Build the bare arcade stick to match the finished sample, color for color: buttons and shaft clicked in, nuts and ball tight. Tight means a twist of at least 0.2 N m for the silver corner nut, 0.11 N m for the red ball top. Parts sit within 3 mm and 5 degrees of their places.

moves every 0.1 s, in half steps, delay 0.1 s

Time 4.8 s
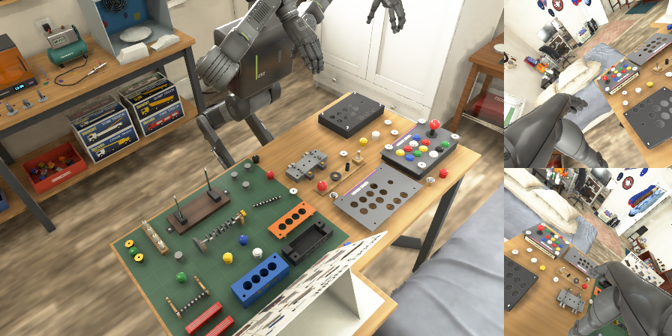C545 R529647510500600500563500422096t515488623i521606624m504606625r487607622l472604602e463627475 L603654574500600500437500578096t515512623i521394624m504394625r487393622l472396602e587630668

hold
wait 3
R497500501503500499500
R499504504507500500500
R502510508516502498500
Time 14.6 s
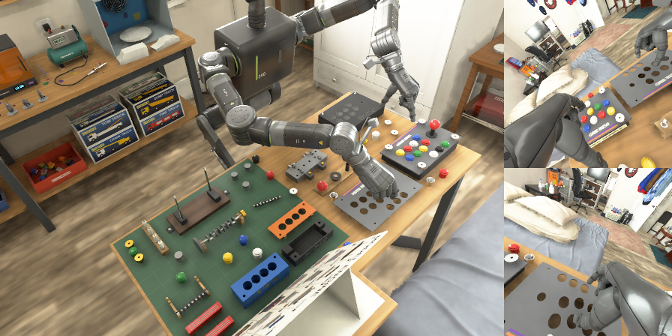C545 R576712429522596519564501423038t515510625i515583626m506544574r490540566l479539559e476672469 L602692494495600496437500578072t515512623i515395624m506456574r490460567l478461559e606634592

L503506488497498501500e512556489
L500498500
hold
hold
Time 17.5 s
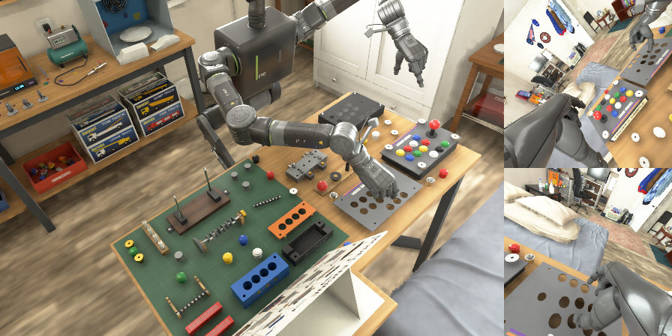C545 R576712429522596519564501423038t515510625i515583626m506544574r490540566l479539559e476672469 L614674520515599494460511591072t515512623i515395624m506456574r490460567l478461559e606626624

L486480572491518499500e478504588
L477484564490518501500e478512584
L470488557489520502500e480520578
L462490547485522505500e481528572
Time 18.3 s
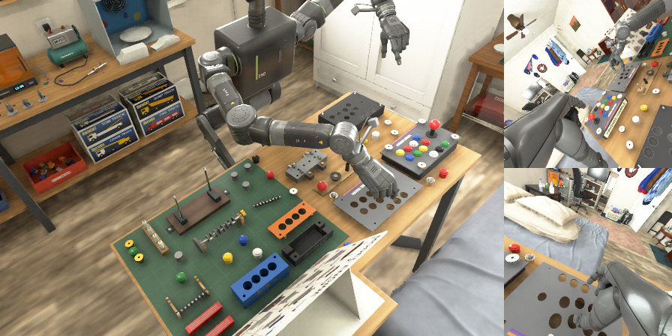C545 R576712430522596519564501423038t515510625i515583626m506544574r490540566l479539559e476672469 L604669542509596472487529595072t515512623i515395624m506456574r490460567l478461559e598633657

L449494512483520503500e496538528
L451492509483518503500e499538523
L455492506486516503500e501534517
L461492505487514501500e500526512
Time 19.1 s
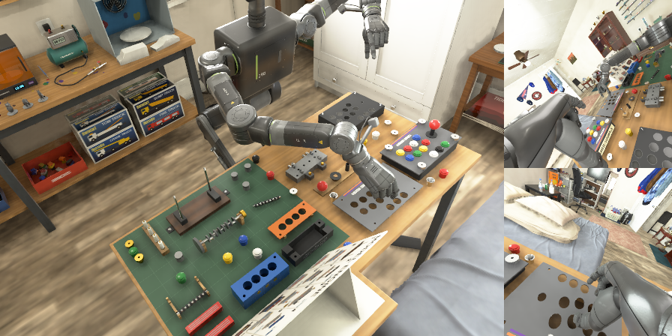C545 R576712430522596519564501423038t515510625i515583626m506544574r490540566l479539559e476672469 L587667545498588452507548588072t515512623i515395624m506456574r490460567l478461559e596646666

L496496499500502500500
hold
L497498501
hold
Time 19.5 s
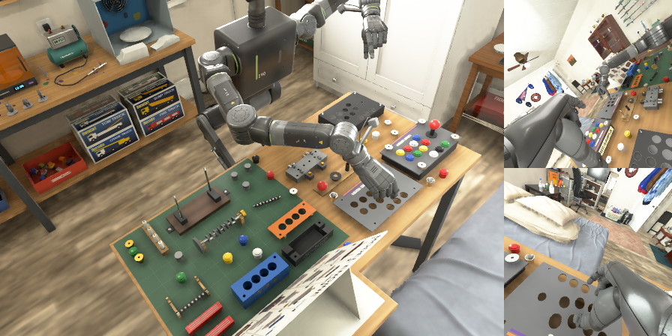C545 R576712430522596519564501423038t515510625i515583626m506544574r490540566l479539559e476672469 L587666545497588452507548587072t515512623i515395624m506456574r490460567l478461559e597646666

hold
L503496502499498502500
L513496502498494503500
L529494500497490508500
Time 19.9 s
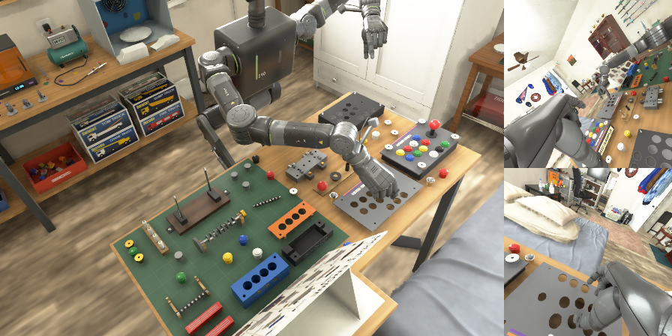C545 R576712430522596519564501423038t515510625i515583626m506544574r490540566l479539559e476672469 L587666545497588452507548587072t515512623i515395624m506456574r490460567l478461559e597647666

L543494500495486511500e509536501
L559496501493484517500e514556497
L569502497493480522500e517566492
L577510493495478526500e522570485
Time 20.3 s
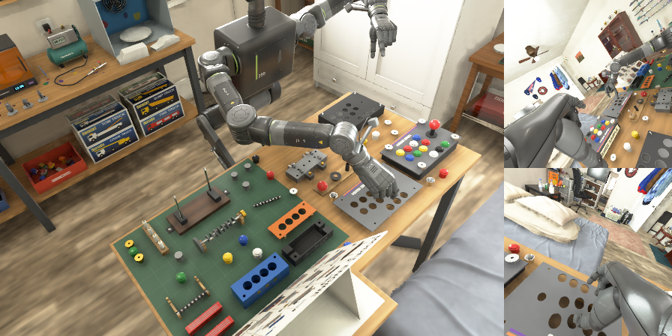C545 R576712430522596519564501423038t515510625i515583626m506544574r490540566l479539559e476672469 L596666545494585448495551586072t515512623i515395624m506456574r490460567l478461559e598654666

L578518487495478530500e524578470
L578530477498480532500e528582458
L570540462500482533500e530580443
L558550445503486535500e533576424
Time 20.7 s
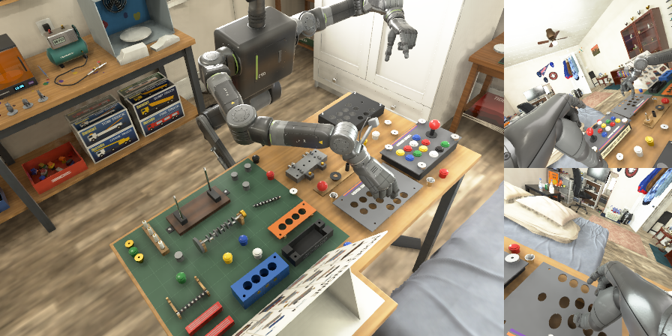C545 R576712430522596519564501423038t515510625i515583626m506544574r490540566l479539559e476672469 L612670542484581444472551582072t515512623i515395624m506456574r490460567l478461559e603670661

L544558426507488536500e534570408
L527562408514492533500e535558389
L508560393519494529500e532540375
L490554381525496524500e527520365
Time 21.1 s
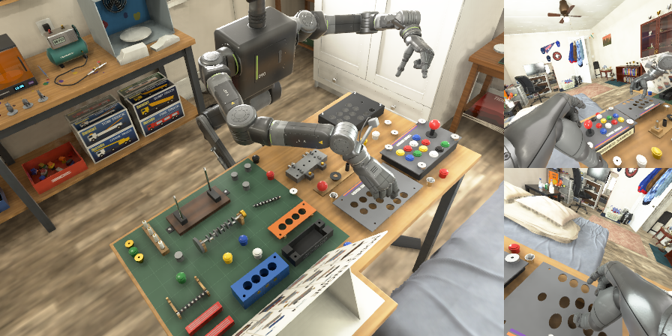C545 R576712430522596519564501423038t515510625i515583626m506544574r490540566l479539559e476672469 L621681528468578447454536581072t515512623i515395624m506456574r490460567l478461559e610684643

L473548374528498516500e521502358
L460538375531498508500e513484357
L454528384532498499500e503468361
L453514393532496492500e494452367
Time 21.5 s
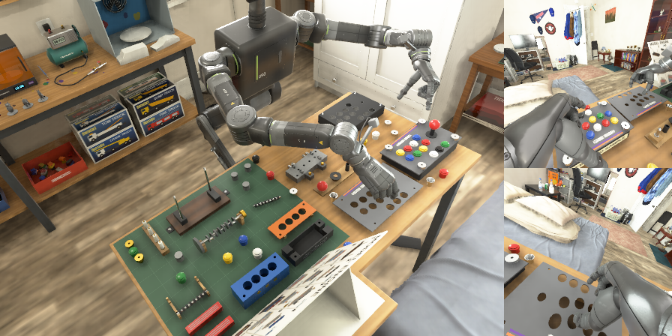C545 R576712429522596519564501423038t515510625i515583626m506544574r490540566l479539559e476672469 L617692503458582462450514585072t515512623i515395624m506456574r490460567l478461559e614686615

L455506405532494485500e486444376
L460496419529490478500e478438388
L469486431525488476500e472434400
L475478443521488475500e469436417
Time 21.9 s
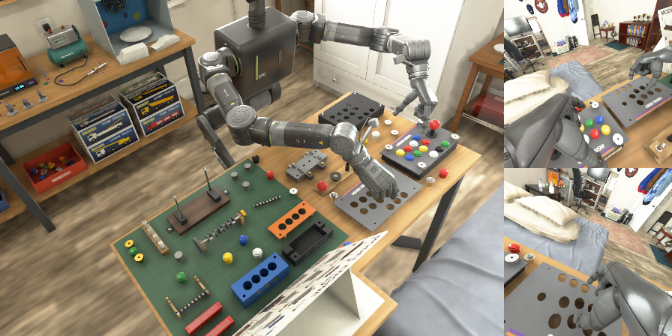C545 R576712429522596519564501423038t515510625i515583626m506544574r490540566l479539559e476672469 L609695484466592480447499585072t515512623i515395624m506456574r490460567l478461559e612675590

L482474455517488475500e468442429
L487474465514488476500e468450443
L492474476509490479500e474458456
L494478484505492484500e479468470
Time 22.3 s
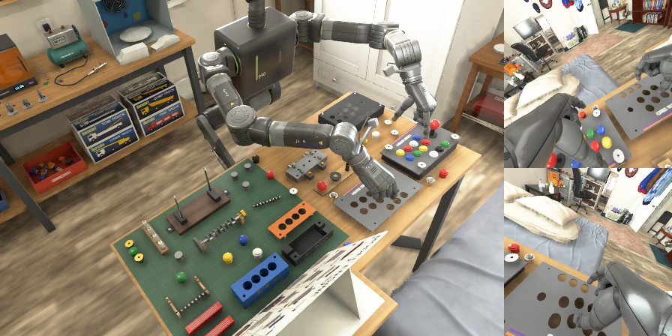C545 R576712429522596519564501423038t515510625i515583626m506544574r490540566l479539559e476672469 L606691474483598491440497580072t515512623i515395624m506456574r490460567l478461559e606663575

L498484492502496489500
L499492497502498494500
hold
hold
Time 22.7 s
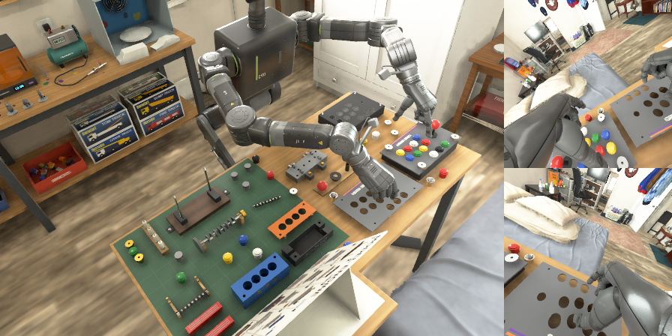C545 R576712429522596519564501423038t515510625i515583626m506544574r490540566l479539559e476672469 L606688471492599493437500577072t515512623i515395624m506456574r490460567l478461559e603658571

hold
hold
R498496503498500499500 L496514492
R499496504 L493534481
L488556471
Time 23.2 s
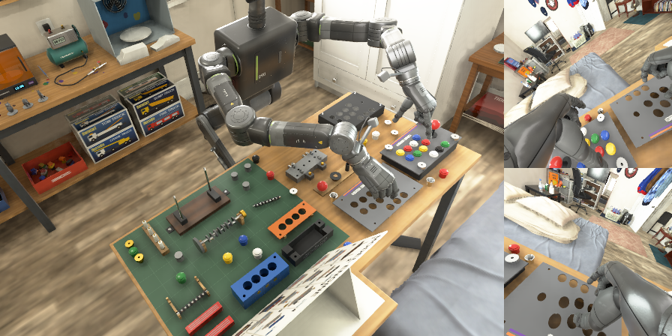C545 R576712430523596518564500423038t515510625i515583626m506544574r490540566l479539559e476672469 L605690470492599493436500577072t515512623i515395624m506456574r490460567l478461559e602658570

L488566463
R499498502 L487566465
L489556469
L491542477
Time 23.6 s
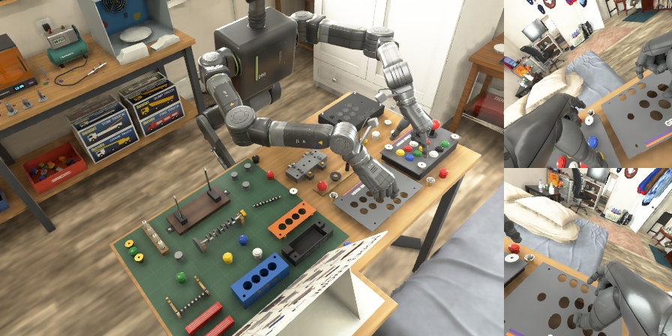C545 R576712429523596519564500423038t515510625i515583626m506544574r490540566l479539559e476672469 L603704463492599494437500577072t515512623i515395624m506456574r490460567l478461559e599665565

L494526487
L498512496
hold
hold
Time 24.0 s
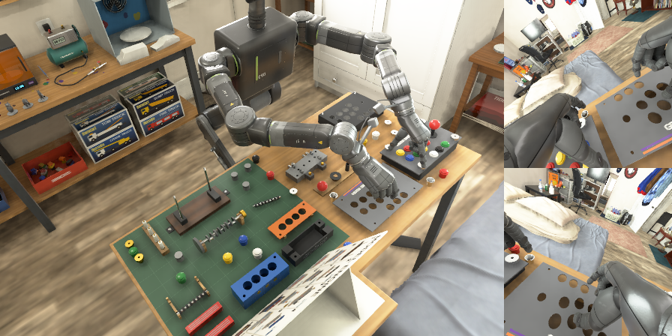C545 R576712430523596519564500423038t515510625i515583626m506544574r490540566l479539559e476672469 L602709460492599494436500577072t515512623i515395624m506456574r490460567l478461559e596668562

hold
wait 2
R499514502500502500500
R499528502
R498540503
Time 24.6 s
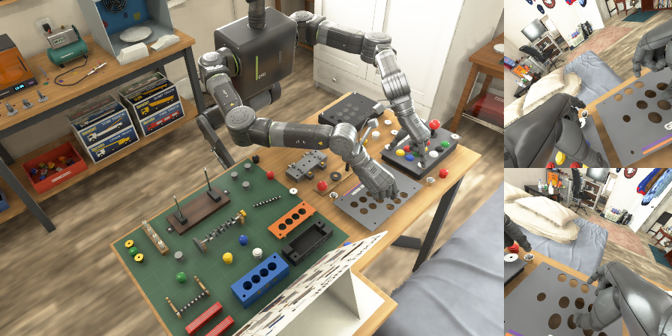C545 R576714429523596518563500422038t515510625i515583626m506544574r490540566l479539559e476673469 L602709460492599493436500577072t515512623i515395624m506456574r490460567l478461559e596668562

R496540502
R497534501
R497524501
R497512501
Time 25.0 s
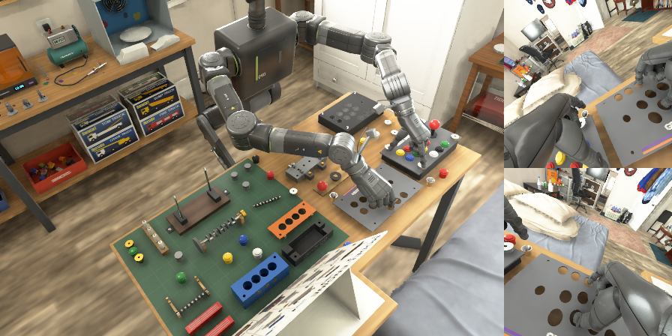C545 R576722429523596519563500422038t515510625i515583626m506544574r490540566l479539559e475677469 L602709460492599493436500577072t515512623i515395624m506456574r490460567l478461559e596668562

R494506498
R487502494
R484500492
R482498488
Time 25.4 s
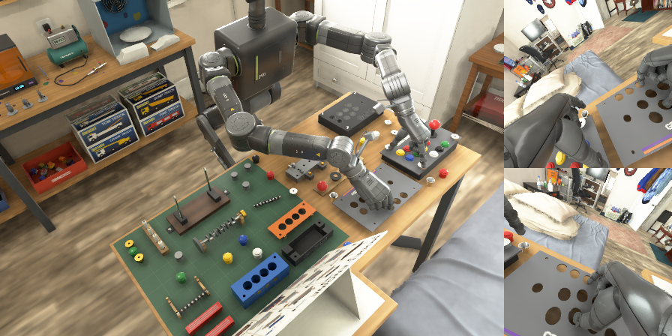C545 R574724428523596518563500422038t516510625i515583626m506544574r490540566l479539559e475678469 L602709460492599493436500577072t515512623i515395624m506456574r490460567l478461559e596668562

R480498487
R482496488t499499500
R485496490e494494498
R489496495t499499499
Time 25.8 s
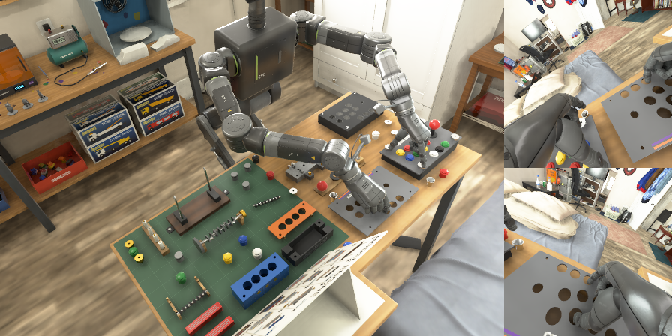C545 R571724425523596519563500422039t515510625i515583626m506544574r490540566l479539559e472679468 L602709460492599493436500577072t515512623i515395624m506456574r490460567l478461559e596668562

R492496497
R499494504
R504488505
R504478505
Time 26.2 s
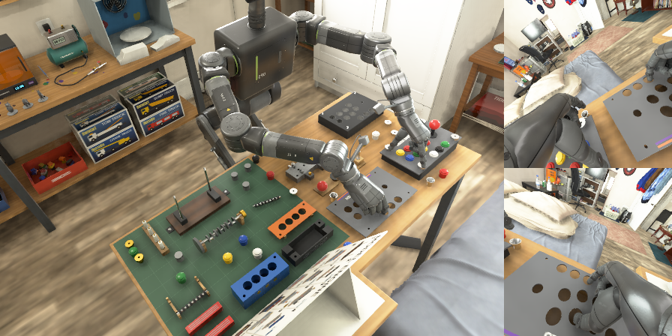C545 R570723424523596518563500422039t515509624i515583626m506544574r490540566l479539559e471678468 L602709460492599493436500577072t515512623i515395624m506456574r490460567l478461559e596668562

R502474504t500501501
R499480504
R499490504
hold
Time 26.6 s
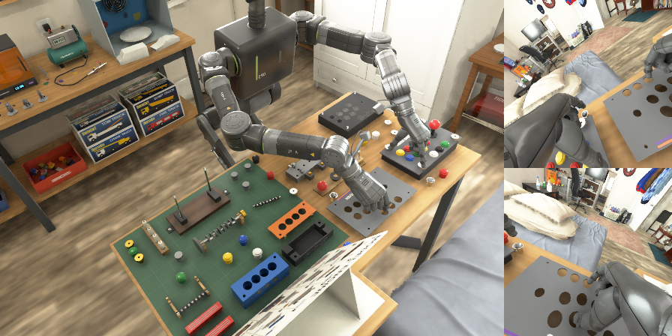C545 R570720425523596518563500422039t515510625i515583626m506544574r490540566l479539559e471676468 L602709460492599493436500577072t515512623i515395624m506456574r490460567l478461559e596668562

hold
hold
hold
R501496503
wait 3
R491484499t500497500i500503500 L482504488499500502500
R481470492501500498500t500492500i500509500 L466512475
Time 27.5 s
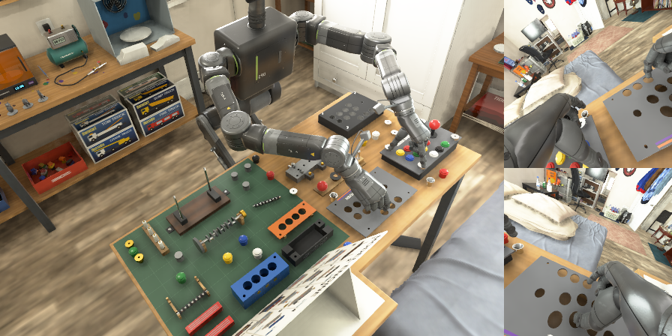C545 R570720425523596518563500422039t515510625i515584626m506544574r490540566l479539559e472676468 L602709460492599493436500577072t515512623i515395624m506456574r490460567l478461559e596668562

R458466477t500487500i500513500 L466522475500502500500e473506475
R435470464502500497500t500484499i500513500 L480524487
R422476458t500486498i500513498 L492516497
R419484456502500497500
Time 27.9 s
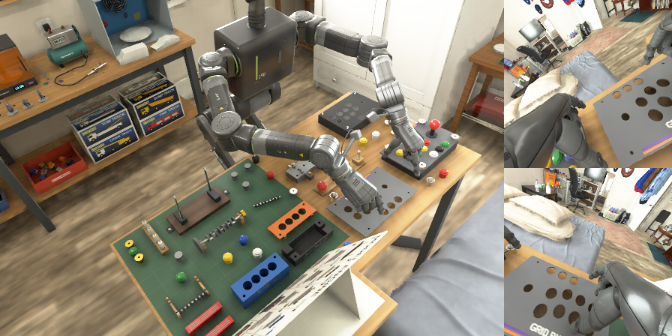C545 R561713419525595519563500422063t515494624i515600625m506544574r490540566l479539559e465674466 L596714455492599494437500578072t515512623i515395624m506456574r490460567l478461559e592669557

R424494459
R435500464503500499500e464500496
R454506475503500499500e479500498
R471506483502500497500
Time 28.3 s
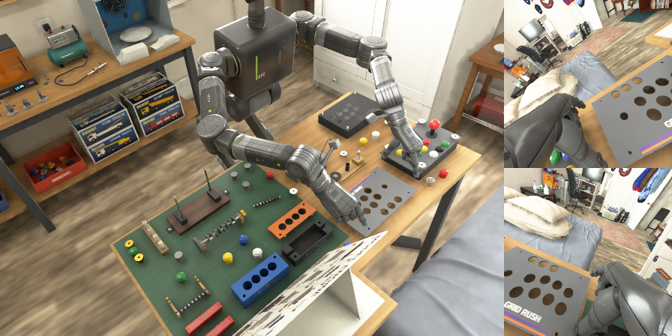C545 R546713411526594521563500422071t515488623i515605624m506544574r490540566l479539559e454675465 L596714455492599493437500578072t515512623i515395624m506456574r490460567l478461559e592670557

R486504496
hold
hold
hold
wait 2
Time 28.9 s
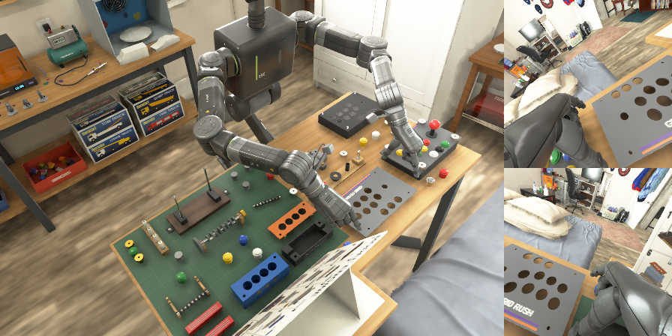C545 R544714409527594522563500422071t515488623i515605624m506544574r490540566l479539559e452676464 L596714455492599493437500578072t515512623i515395624m506456574r490460567l478461559e592670557

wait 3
R501508503 L499508504
R501522503499498502500 L499522504500498500500
R501534503 L499536504
R499538502 L499540504
R499538502500498500500 L499538504
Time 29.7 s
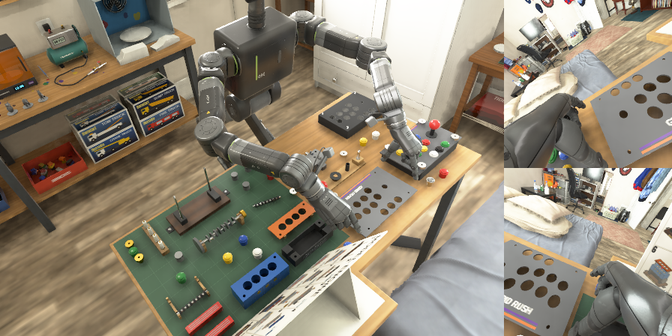C545 R544718409526594522564500423071t515488623i515605624m506544574r490540566l479539559e452677465 L596718455492599493436500577072t515512623i515395624m506456574r490460567l478461559e592672557

R499530504 L501530503498498499500
R503518507 L497522501
R504510508 L496512499
R509504508 L492504497
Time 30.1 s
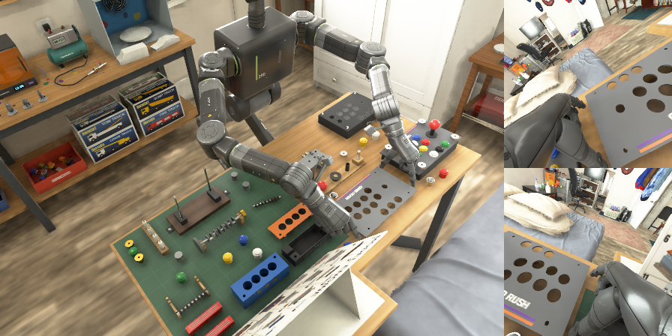C545 R544725409526594522564500423071t515488623i515605624m506544574r490540566l479539559e453681465 L596725455492599493436500577072t515512623i515395624m506456574r490460567l478461559e591676558

R509500511 L492500497
R509498511 L492498497
R506496509 L494496498
hold
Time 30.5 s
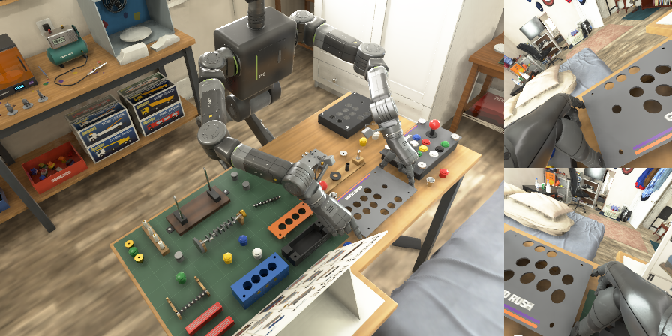C545 R545726410526594522564500423071t514488623i515605624m506544574r490540566l479539559e453681465 L595726454492599493436500577072t514512623i515395624m506456574r490460567l478461559e590676556

Rt502499500 Lt502500500
Li501500500
Lt503500500
Rt503500500i502500500
R503494507 L496494502t504500500i502499500
R503488507t504500500 L496488502
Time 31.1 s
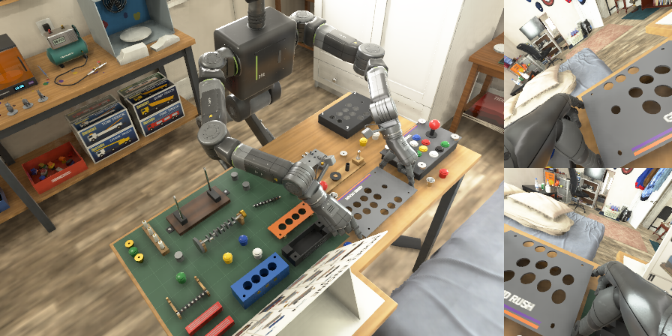C545 R546726411526594522564500423072t514488623i514605624m506544574r490540566l479539559e454681465 L595726454492599493436500576071t514512623i514395624m506456574r490460567l478461559e590676556

R504480505 L497482501
R504476505 L496478499
R503474509i502501500 L495476504t504500500
R504470519500500500500t504499500 L496470514
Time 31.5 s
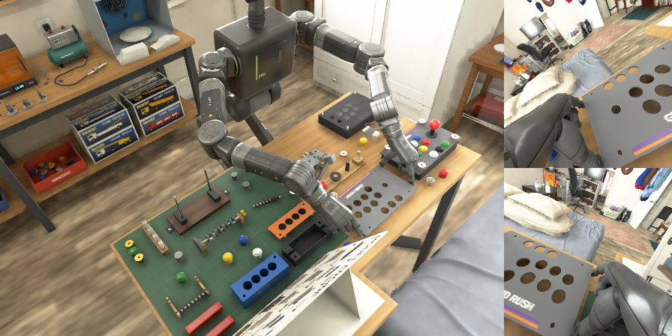C545 R546724411526594522564500423071t514488623i515605624m506544574r490540566l479539559e454680465 L595724454492599493436500576071t514512623i515394624m506456574r490460567l478461559e590675556

R504466534 L497464529e525480521
R506462559e472480496 L499460552i501501500
R506462578i502500500 L499462571t504500500
R507464591t505500499 L500466584499502502500i502502500
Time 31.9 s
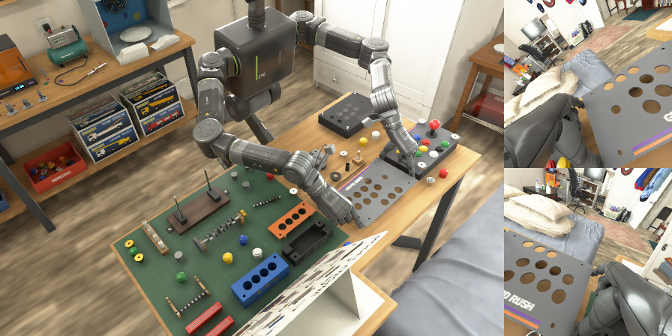C545 R546719416526594522564500423072t514488623i515606623m506544574r490540566l479539559e449678465 L595718459493599493436501576071t514512623i515395624m506456574r490460567l478461559e595672561

R508470594 L499472588t505498500i502502501
R508474594t507500499 L500476587t507497500i502503501
R508478594t504500500i502499500 L499478588t505497501i502504502
R508482594t505501500i501497501 L499480588t505497501i502506502e535490571
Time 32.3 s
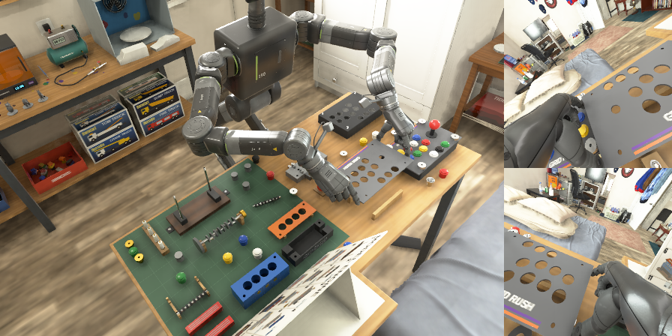C545 R547713433526594521564500423072t515488622i515606623m506544574r490540566l479539559e442675464 L596713476492599492436501577069t515511622i515396624m506456574r490460567l478461559e606671576

R508484596t502502500i501496501 L499482588t505497501i502506502e531488573
R508484596t502503501i502495502 L501484589t503497501i502506502
R505486597t504503501i502495502 L498486590t503498500i502505501
R505488597t504503501i502494502 L500488591
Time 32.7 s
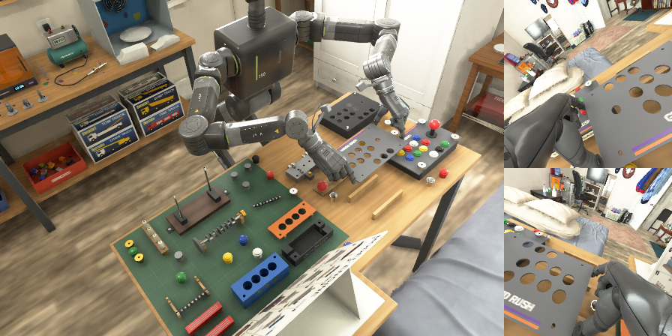C545 R548710451526594521564500423070t514488622i515603624m506544574r490540566l479539559e440675465 L597710494492599492436501577066t515510623i515400625m506456574r490460567l478461559e613669592

R505490597t502503501i502494502e516494498 L498490590i502503501
R508492596t500503501i503494502e523494498 L499492588t502497501
R508494596t504502501i502494502e527498499 L500494591502502501500t502499500i502503501
R505496597i503495501e532502499 L500494591t506499500
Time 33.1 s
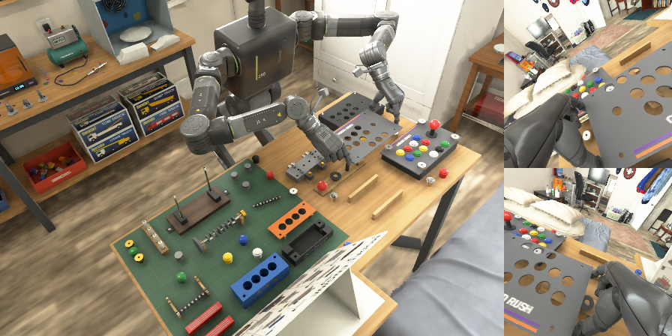C545 R548709469526594521563500423066t514490622i515600625m506544574r490540566l479539559e442674464 L598709512492599492436501577064t515509623i515403626m506456574r490460567l478461559e616669609

R505498597t504501500e539502499 L499496588t504499500i502501500
R507500595t501502500 L498498587
R507500595t502502500 L498500587i502500500
R505504597 L498504590
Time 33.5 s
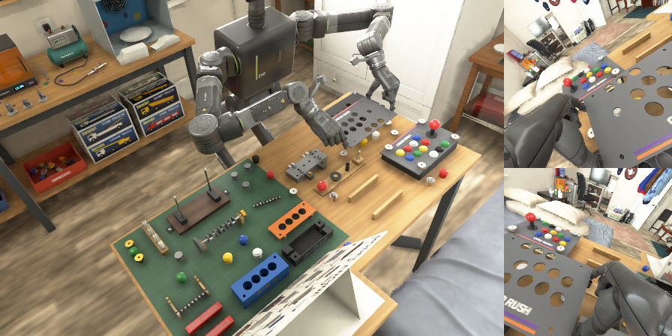C545 R550708487526594521563500423065t515490622i515597626m506544574r490540566l479539559e449675464 L599708531492599493436500577063t515509622i515404626m506456574r490460567l478461559e616668627

R504508596500500500500i503497501 L499508588
R504512596t502501501 L498512587
R505518594t503501500i503496501e571512513 L499516585
R505524587t505501500e568514516 L498522580
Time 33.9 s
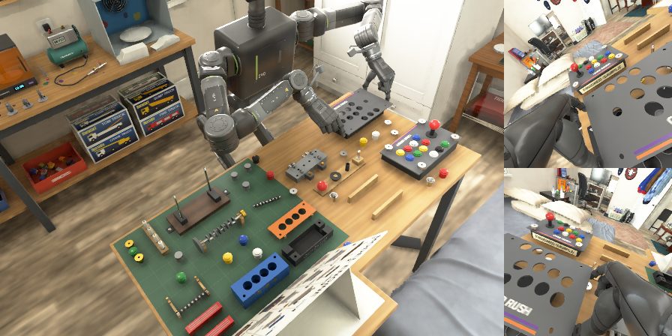C545 R550710506526594521563500422064t514491623i515597626m506544574r490540566l479539559e461677466 L600711549492599493436500577063t515509622i515404626m506456574r490460567l478461559e610668648

R503528576t505500500i503496501 L495526569i502501501
R503526557i503496501 L495526552
R502520537 L495518530
Rt504501500i503496501 L492508512
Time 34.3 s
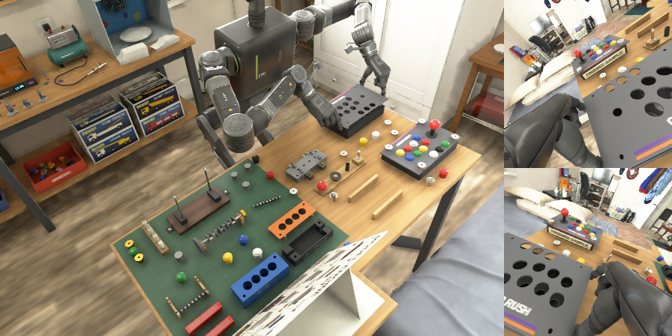C545 R551716520526594521563500422064t515491622i516596626m506544574r490540566l479539559e472681469 L601716563492599493436500577063t514508622i515404626m506456574r490460567l478461559e601666664

R499502509i503496501 Li503501500
Li503500500
Ri502496501 Li503499500
hold
R502498504
R503500502499498497500 L494498494498502499500
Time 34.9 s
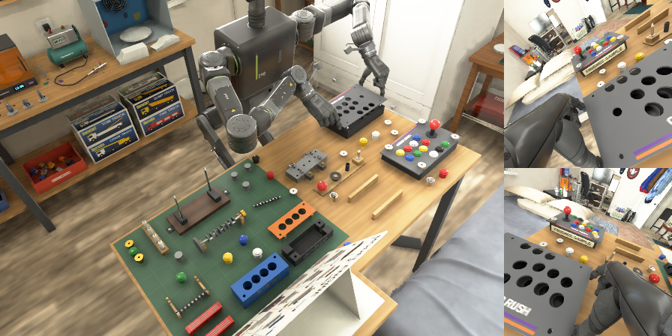C545 R551717522526594521563500422063t515491622i515596626m506544574r490540566l479539559e474682470 L601717565492599493436500577063t514508622i515403626m506456574r490460567l478461559e600666666

R503504499499498494500 L497500491498502496500i503499500
R504506498499498494500 L496502488496502495500
R504506498499500494500 L495500489496502495500
R503504499 L496498492i502499500
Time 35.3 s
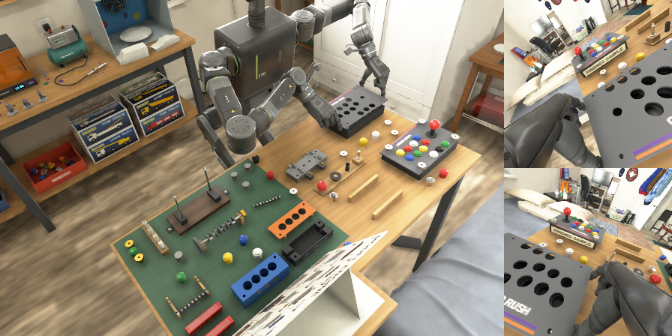C545 R552718521528594520563498422063t515491622i515595626m506544574r490540566l479539559e473683469 L601718564494600492436502577064t514508622i516402626m506456574r490460567l478461559e600666665

R501500503499498497500 L493498496
hold
Ri503496501
hold
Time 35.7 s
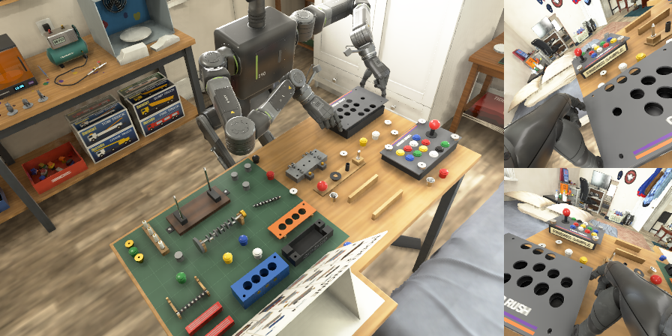C545 R552719521530594519563496422063t515491622i515595626m506544574r490540566l479539559e472683469 L601718564495600492437503577064t514508622i515402626m506456574r490460567l478461559e600666665

hold
R499500504 L492498497498500499500
R501502503
R501504503 L491500496
R501504503i504496501 L491502496
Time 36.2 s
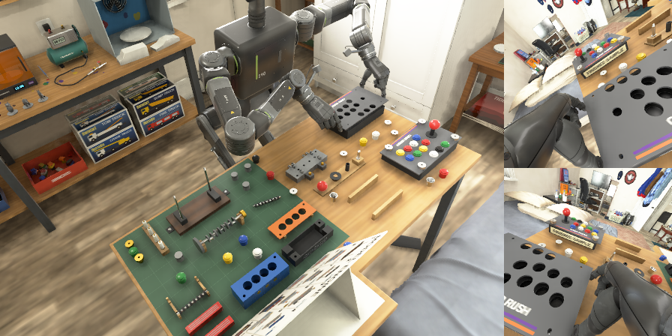C545 R552720520530594519563496422063t515491622i515595626m506544574r490540566l479539559e472684469 L601718564496600491436504577064t514508622i515402626m506456574r490460567l478461559e600666665

R499504504 L492504497
R499504504 L492504497
R501504506 L492504497
R502506504 L493506496
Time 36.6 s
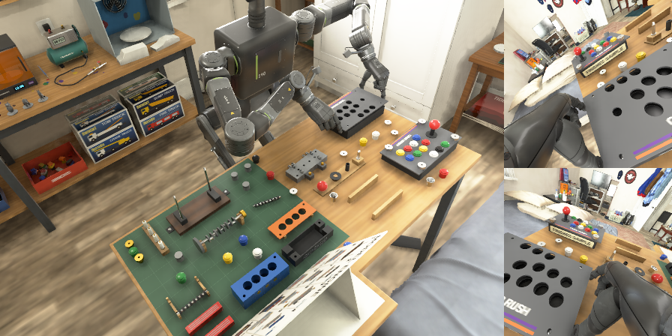C545 R552721520530594519563496422063t516491622i516595626m506544574r490540566l479539559e471685470 L601720564496600491436504577064t514508622i515402626m506456574r490460567l478461559e600666665

R502508504 L493508496
R499508504 L493508496i503499500
R499506504i502496501 L492504497
R501504506 L492502497
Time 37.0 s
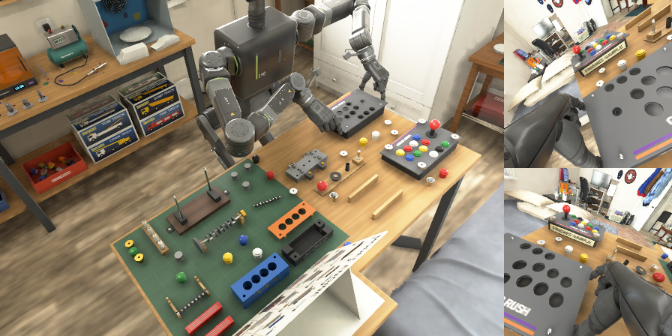C545 R552723520530594519563496422063t516491622i516595626m506544574r490540566l479539559e471686470 L601722564496600491436504577064t514508622i515402626m506456574r490460567l478461559e600666665

hold
hold
hold
R496500499 L497498501
R491498496 L502498504i503500500
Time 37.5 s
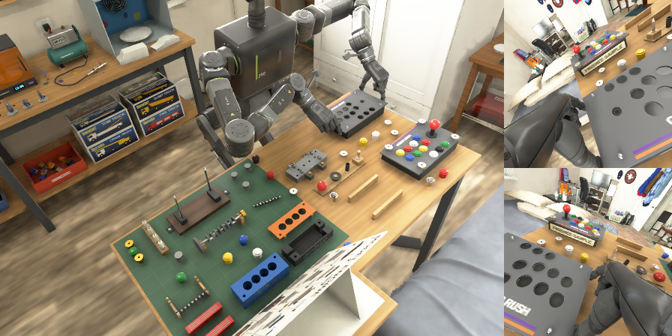C545 R552723520530593519563496422063t516491622i516595626m506544574r490540566l479539559e471686470 L601722564496600491436504577064t514508622i515402626m506456574r490460567l478461559e600666665

R487496494i502498501e487490494 L506496506i502500500
R487492491t501500501 L509490508
R488482490t498497501i500505499 L509480508t501501500i499496499
R488470492t497497501i498511498 L507470507t498503501i498494499
